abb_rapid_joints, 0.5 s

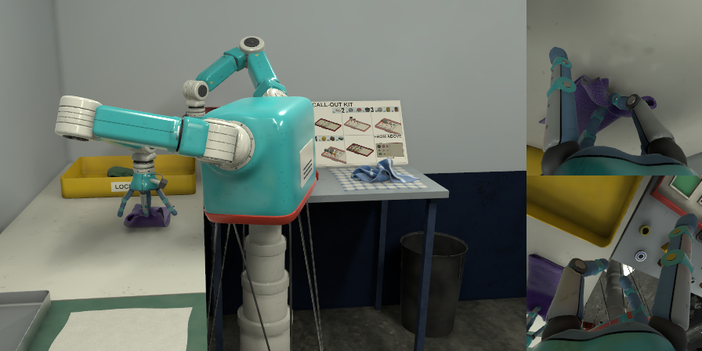R joints 133 81 -125 136 -69 64 62, 319 -274 160, -1 0 -100, -100 -5 1, 26, tips 0 -20 123, 92 0 112, 0 19 124, -96 0 108. L joints 98 47 -94 127 -90 69 -154, 326 119 59, 0 0 -100, -30 95 1, 4, tips 0 -1 121, 81 0 120, 0 -18 120, -75 0 122. Torso joints 378. Base. Camera -384 1455 573, 25 -93 -26, -97 -26 0
T_ROB_R: MoveAbsJ [133.1,80.7,-125.3,136.4,-68.9,63.7,61.8], vmax, fine, tool0;
T_ROB_R: g_MoveTo 25.6;
T_ROB_R: Set_thumb [0.0,-19.6,122.9];
T_ROB_R: Set_index [92.2,0.0,112.1];
T_ROB_R: Set_middle [0.0,19.3,123.5];
T_ROB_R: Set_ring [-95.9,0.0,108.4];
T_ROB_L: MoveAbsJ [98.2,46.8,-94.4,127.3,-89.7,69.1,-153.9], vmax, fine, tool0;
T_ROB_L: g_MoveTo 3.6;
T_ROB_L: Set_thumb [0.0,-0.9,121.4];
T_ROB_L: Set_index [80.7,0.0,120.2];
T_ROB_L: Set_middle [0.0,-17.9,119.8];
T_ROB_L: Set_ring [-75.3,0.0,121.9];
Set_torso [378.4];
Set_base [0.0,0.0,0.0];

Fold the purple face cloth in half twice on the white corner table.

T_ROB_R: MoveAbsJ [133.0,80.6,-125.3,136.4,-68.9,63.6,61.8], vmax, fine, tool0;
T_ROB_R: g_MoveTo 25.7;
T_ROB_R: Set_thumb [0.0,-19.7,122.9];
T_ROB_R: Set_index [96.1,0.0,108.1];
T_ROB_R: Set_middle [0.0,19.8,123.5];
T_ROB_R: Set_ring [-95.6,0.0,108.6];
T_ROB_L: MoveAbsJ [103.0,32.7,-90.3,111.2,-82.1,72.1,-156.7], vmax, fine, tool0;
T_ROB_L: g_MoveTo 0.0;
T_ROB_L: Set_thumb [0.0,-26.2,97.3];
T_ROB_L: Set_index [84.8,0.0,117.3];
T_ROB_L: Set_middle [0.0,16.9,93.6];
T_ROB_L: Set_ring [-75.2,0.0,121.7];
